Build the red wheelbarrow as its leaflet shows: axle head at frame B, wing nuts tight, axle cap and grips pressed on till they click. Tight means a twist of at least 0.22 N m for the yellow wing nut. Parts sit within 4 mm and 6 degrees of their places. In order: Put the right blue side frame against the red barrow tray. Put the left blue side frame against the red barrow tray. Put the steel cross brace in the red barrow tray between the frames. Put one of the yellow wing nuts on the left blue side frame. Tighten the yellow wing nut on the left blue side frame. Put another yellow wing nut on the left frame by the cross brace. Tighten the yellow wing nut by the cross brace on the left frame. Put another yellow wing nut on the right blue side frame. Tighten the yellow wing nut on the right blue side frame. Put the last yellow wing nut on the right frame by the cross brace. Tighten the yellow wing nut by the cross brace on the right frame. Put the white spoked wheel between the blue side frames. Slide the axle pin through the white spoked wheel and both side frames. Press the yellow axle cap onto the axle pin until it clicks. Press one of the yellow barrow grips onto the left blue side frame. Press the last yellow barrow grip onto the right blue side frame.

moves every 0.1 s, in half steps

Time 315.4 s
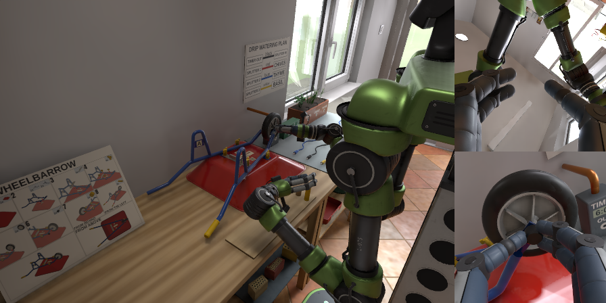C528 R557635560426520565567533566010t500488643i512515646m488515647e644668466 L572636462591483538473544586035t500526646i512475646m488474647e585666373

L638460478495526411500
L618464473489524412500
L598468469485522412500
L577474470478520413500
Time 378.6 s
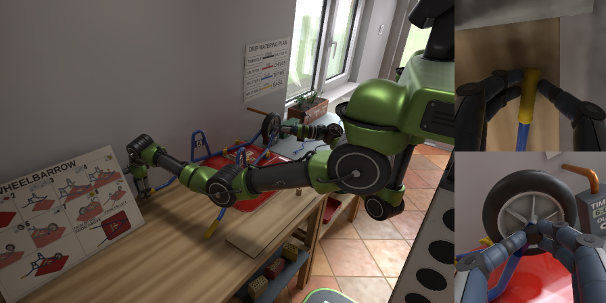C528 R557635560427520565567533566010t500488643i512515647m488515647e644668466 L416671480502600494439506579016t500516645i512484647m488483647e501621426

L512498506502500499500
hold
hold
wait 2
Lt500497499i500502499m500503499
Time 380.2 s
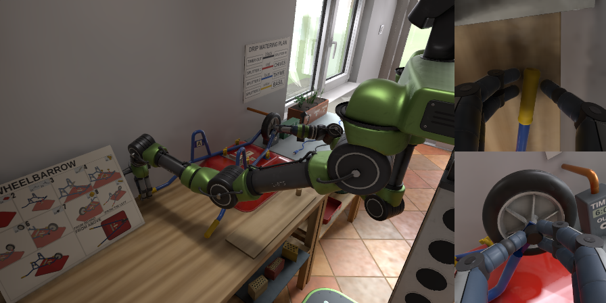C528 R557635560427520565567533566010t500488643i512515647m488515647e644668466 L417671480501600494439505579024t500521646i512480647m488480647e501622426

L488498488493502508500
L479498484488504512500
L474500479485506516500
L471500476485506516500
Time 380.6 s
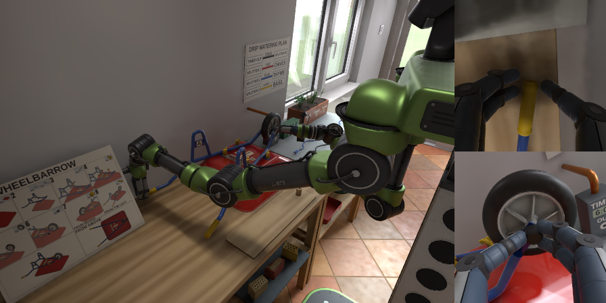C528 R557635560427520565567533566010t500488643i512515647m488515647e644668466 L413671478495599488441506580024t500521646i512480647m488480647e501621426

L471500476485506514500
L474500479486506513500
L481500484489504510500
L490498489
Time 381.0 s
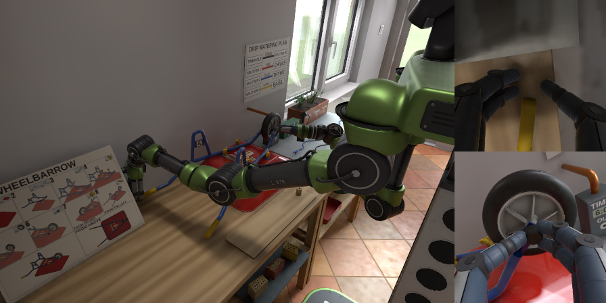C528 R557635560427520565567533566010t500488643i512515647m488515647e644668466 L409672475489598482442508581024t500521646i512480647m488480647e500620427

L495498494
L498498496499500503500
hold
hold
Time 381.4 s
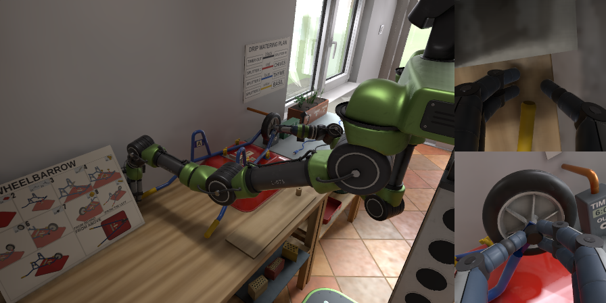C528 R557635560427520565567533566010t500488643i512515647m488515647e644668466 L408672474487597481442508581024t500521646i512480647m488480647e500620427

hold
L500498504500502500500t500495500i500506500m500506500
L497500508
L496498511t500495500i500506500m500506500
L499498507t500495500i500507499m500506499
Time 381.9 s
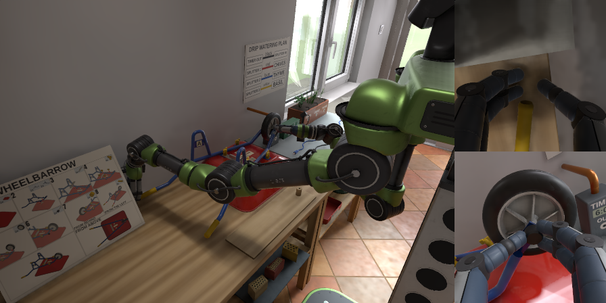C528 R557635560427520565567533566010t500488643i512515647m488515647e644668466 L408672475487597481443508582016t500517646i512484647m488485647e500618427

L504498505t500495500i500506500m500506500
L509496505t500495500i500506500m500506500
L515496508t500495500i500505500m500505500
L520494510t500495500i500506500m500506500
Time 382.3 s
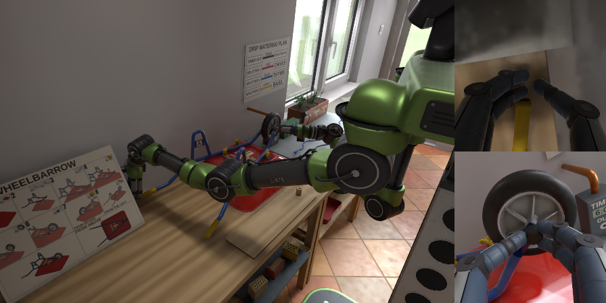C528 R557635560427520565567533566010t500488643i512515647m488515647e644668466 L408672477487597481443508582002t500511646i512491647m488492647e500618428

L524494513t500495500
L525496515t500496498i500504498m500505498
L523494516t500486493i500512494m500512494
L522494514t500478487i500518490m500518490
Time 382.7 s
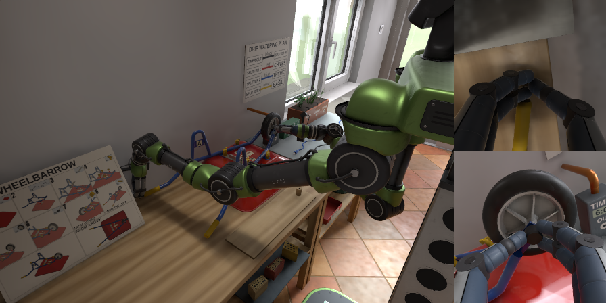C528 R557635560427520565567533566010t500488643i512515647m488515647e644668466 L412671479487597481443508582000t500505644i512497646m488497646e502621429

L520496510t500474483i500521488m500521488
L518496509t500482489i500515492m500515492
R501498497 L515496508t500489494i500510495m500510495
R498498496 L512496507t500497499i500504499m500504499
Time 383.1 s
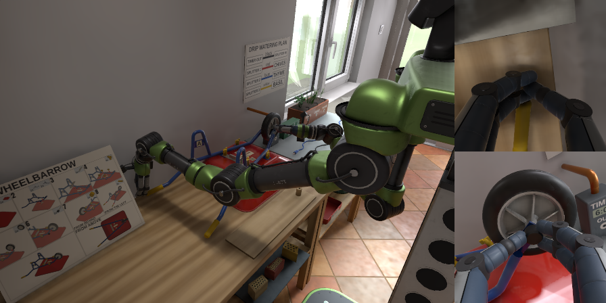C528 R557635560427520565567533566010t500488643i512515647m488515647e644668466 L414671481487597481443508582000t500501642i512499645m488499645e504623429

R497498495 L515496508t500503502i500499501m500499501
R495500494499498503500 L519496511500500500500t500504502i500498501m500498501
R494500492t500523487i500482494m500477490 L519496513m500498500
R494502492t500525485i500479492m500474488 L522496514i500498500
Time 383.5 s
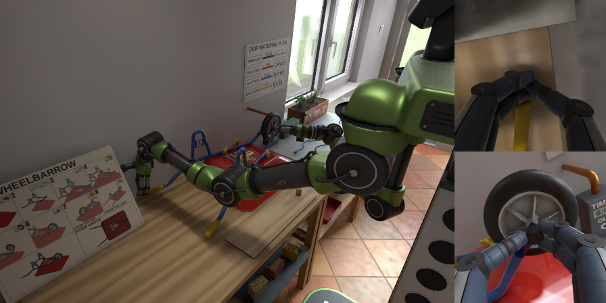C528 R557635560427520565568533566010t500489643i512517647m488516647e644668465 L415671481486597481443508582000t500504644i512498646m488498646e505623429

R491502491t500527483i500475490m500471486 Lt500502500i500499500
Rt500526484i500474489 L519498513
R492502493t500525484m500470485 L517498512
R495502494t500523486i500471486m500471486 L513498509
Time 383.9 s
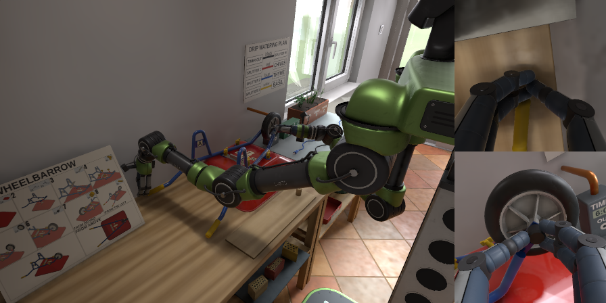C528 R557635560427519566568534565010t500491642i512519647m488517647e644668465 L415670481486597480443508582000t500504643i512497646m488497646e505624430

R497502495 L508500507i500499500
R498502496 L504500503
R501500497 L499500498
R502500499 L495500494
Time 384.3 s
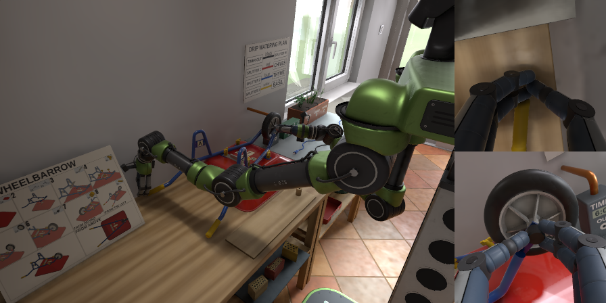C528 R557635560427519566568534565009t500491642i512518647m488517647e644668465 L415671481486597481443508582000t500504643i512497645m488496646e505623430

R502500499 L492500493
Ri500473488m500472487 L489500492t500502500
L491500491
hold
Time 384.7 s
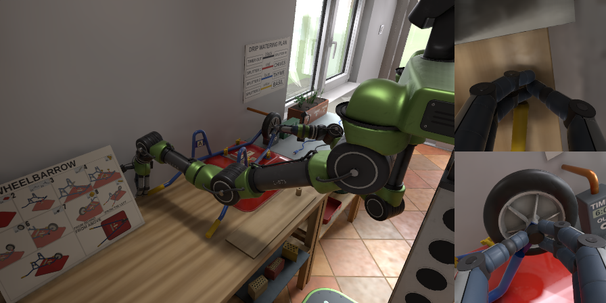C528 R557635561426519565567534566009t500490642i512517647m488516647e644668466 L414671480487597481443508582000t500504643i512497645m488497646e503622429

Li500498501
Lt500502501
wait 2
Rt500522487i500476490m500475488
Rt500520489i500479491m500477490 L502498499
Rt500510496i500489497m500488496 L502496499i500501500
